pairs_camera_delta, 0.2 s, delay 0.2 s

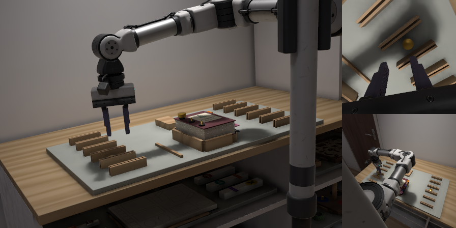R -142 43 1143, 9 96 26, -99 12 -9, 38. Base. Camera 418, -8 -96 -26

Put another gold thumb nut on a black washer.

position x=-21 y=+26 z=-9 rotation rx=-1.4 ry=-16.5 rz=-3.9 | base forward=+0 left=+0 turn_left=+0.0
